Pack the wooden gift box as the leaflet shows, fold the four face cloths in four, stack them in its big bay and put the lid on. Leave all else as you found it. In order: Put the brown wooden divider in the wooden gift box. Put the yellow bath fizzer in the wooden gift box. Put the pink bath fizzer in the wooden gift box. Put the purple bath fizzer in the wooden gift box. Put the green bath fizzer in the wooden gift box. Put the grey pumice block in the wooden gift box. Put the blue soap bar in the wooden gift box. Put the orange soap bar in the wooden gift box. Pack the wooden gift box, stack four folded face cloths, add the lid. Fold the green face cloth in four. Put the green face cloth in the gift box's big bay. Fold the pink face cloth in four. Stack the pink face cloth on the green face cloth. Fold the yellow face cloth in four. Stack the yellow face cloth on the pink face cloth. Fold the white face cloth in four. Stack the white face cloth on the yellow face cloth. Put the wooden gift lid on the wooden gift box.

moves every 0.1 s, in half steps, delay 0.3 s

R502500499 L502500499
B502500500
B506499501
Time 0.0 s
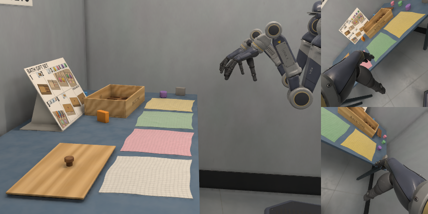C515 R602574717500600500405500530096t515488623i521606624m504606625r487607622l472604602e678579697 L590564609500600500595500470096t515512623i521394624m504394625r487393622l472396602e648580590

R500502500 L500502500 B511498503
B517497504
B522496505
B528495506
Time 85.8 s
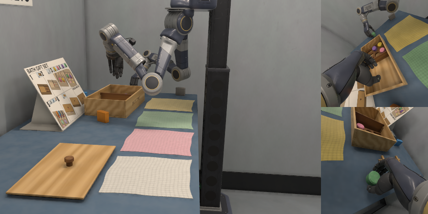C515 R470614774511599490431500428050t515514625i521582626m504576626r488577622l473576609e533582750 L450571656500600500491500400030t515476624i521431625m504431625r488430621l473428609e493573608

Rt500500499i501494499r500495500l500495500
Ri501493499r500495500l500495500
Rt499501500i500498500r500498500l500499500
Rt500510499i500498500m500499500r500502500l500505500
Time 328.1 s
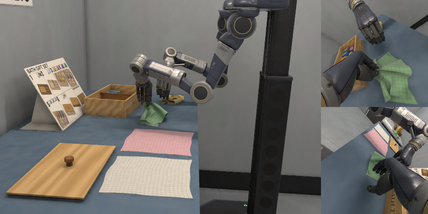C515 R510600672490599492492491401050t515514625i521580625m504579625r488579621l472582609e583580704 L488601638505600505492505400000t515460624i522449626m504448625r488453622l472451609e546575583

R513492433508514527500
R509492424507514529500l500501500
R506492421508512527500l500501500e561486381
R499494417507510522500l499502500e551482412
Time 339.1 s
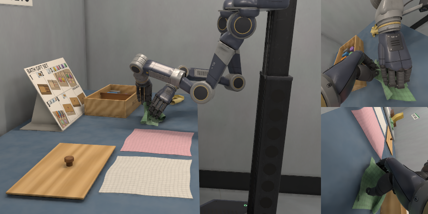C515 R500614635455589506476495403066t515506624i521587625m504587625r487587622l473590609e599582680 L488601638505600505492505400000t515460624i522449626m504448625r488453622l472451609e546575583

R504498501
hold
R504498499
R504496499 L500498500
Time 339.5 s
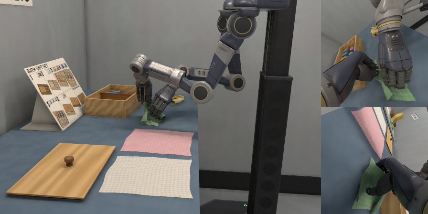C515 R501614635455589507476495403066t515506624i521587625m504587625r487587622l473590609e599582680 L488601638505600505492505400000t515460624i522449626m504448625r488453622l472451609e546575583

R509488498 L500496500500500498500
R513480497 L502494500
R515476498 L502494499501500496500
R515474500 L502494499499500496500
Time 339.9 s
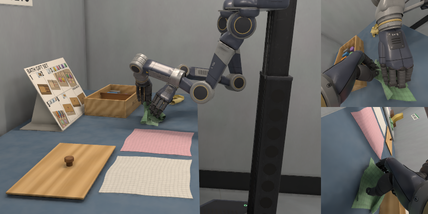C515 R501613635455589507476495403066t515506624i521587625m504587625r487587622l473590609e599582679 L488600638506600505492505400000t515460624i522449626m504448625r488453622l472451609e546575583

R517472498 L502494500499500496500
R517470498 L501492502499500496500
R519472497501500502500 L500490500500500494500
R523472498501500504500 L500488500500500492500
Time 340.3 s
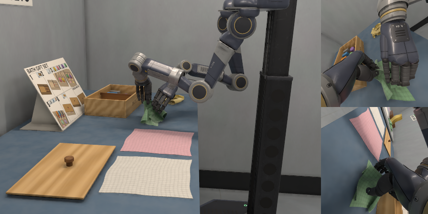C515 R504607635455589506476495403066t515506624i521587625m504587625r487587622l473590609e601581677 L488599638509600504492505400000t515460624i522449626m504448625r488453622l472451609e544574583

R528472497502500509500 L502484499501500490500
R534474496503500511500 L502478499501500488500
R538474497503500511500e559470462 L502474500502502486500
R537474499503500511500 L504474501500502484500
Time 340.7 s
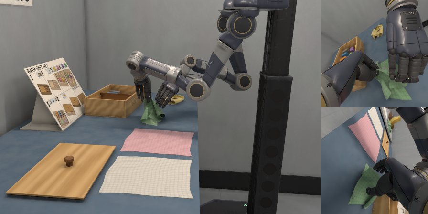C515 R508600634453588507476495403066t515506624i521587625m504587625r487587622l473590609e605580673 L488596638514599504492506400000t515460624i522449626m504448625r488453622l472451609e542573584

R535474499503500513500e556474492 L504474499501500482500
R534474496503502513500e551478509 L502474499502500484500
R530480497504502509500e541482510 L502478500501502488500
R523486500502500507500 L504484501501502490500
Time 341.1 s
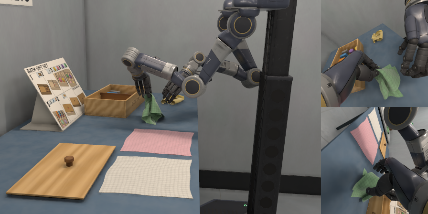C515 R516594634445583509477495403066t515506624i521587625m504587625r487587622l473590609e618574665 L489591638526597505492507401000t515460624i522449626m504448625r488453622l472451609e537570585

R513492499501500504500 L502492500
hold
hold
hold
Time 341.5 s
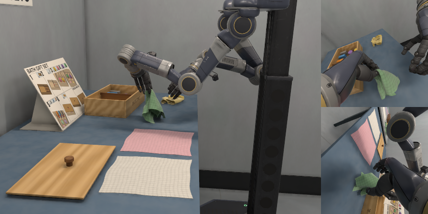C515 R521589633439579510477495403066t515506624i521587625m504587625r487587622l473590609e627570667 L489586638534594506492509401000t515460624i522449626m504448625r488453622l472451609e533567586

hold
hold
hold
hold
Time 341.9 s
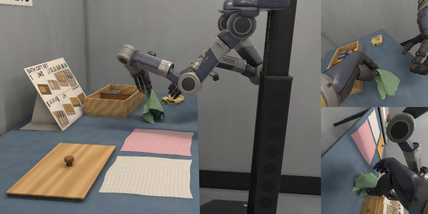C515 R521589633439579511476495403066t515506624i521587625m504587625r487587622l473590609e628569667 L489586638534594506492509401000t515460624i522449626m504448625r488453622l472451609e533567586

hold
hold
hold
hold
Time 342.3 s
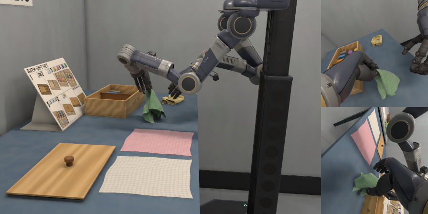C515 R521589633439579511476495403066t515506624i521587625m504587625r487587622l473590609e628569667 L489586638534594506492509401000t515460624i522449626m504448625r488453622l472451609e533567586

hold
hold
R500502508495504497500t500502500i500499500r500497500l500497500
R496500516490508491500t500508500i500496500m500498500
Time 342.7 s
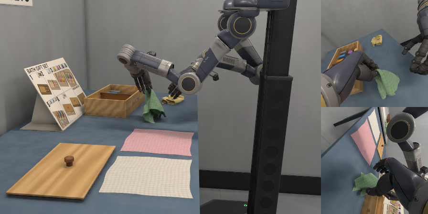C515 R521589633439579510476495403066t515506624i521587625m504587625r487587622l473590609e628569667 L489586638534594506492509401000t515460624i522449626m504448625r488453622l472451609e533567586

R492500525483512487500t500503500i500497500m500497500
R490500532479516484500t500508500i500496500e482510497
R491500535478518482500t500498500i501500500e478514507
R491500535476518481500e476514504
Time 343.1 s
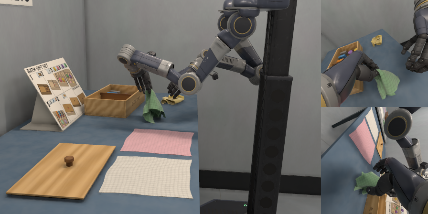C515 R521589635443582508472491404060t515510624i521585625m504586625r487585622l473587609e627570666 L489586638534594506492509401000t515460624i522449626m504448625r488453622l472451609e533567586

R489502536476518481500i500501500
R489502534476518481500
R491502535476518481500
R491502537477518484500
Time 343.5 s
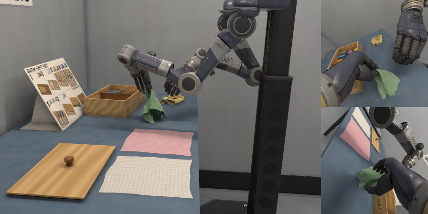C515 R519589643456590500457479412059t515510624i521584625m504584625r487585622l473587609e622572666 L489586638534594506492509401000t515460624i522449626m504448625r488453622l472451609e533567586

R491502535477518484500
R491502535476518481500
R489502534476518481500
R487504534478518482500
